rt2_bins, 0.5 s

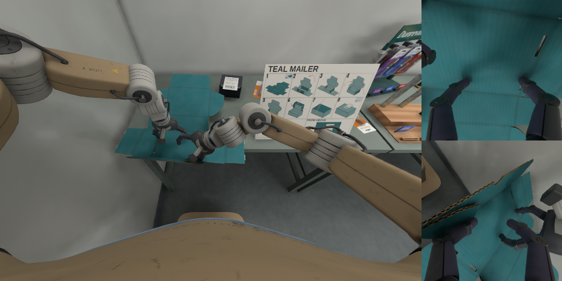R 376 97 52, 21 65 -73, 47 59 65, 53, tips 0 -34 146, 0 36 147. L 467 171 19, 22 0 -98, -6 100 -1, 91, tips 0 58 147, 0 -49 147. Base. Head 0 55. Camera 90 -1 526, 57 0 -82, 0 -100 0

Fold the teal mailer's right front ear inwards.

0 148 109 138 128 128 128 124 128 122 128 128 131 128 128 128 128 128 128 128 45 128 128 128 128 128 128 128 128 128 128 128
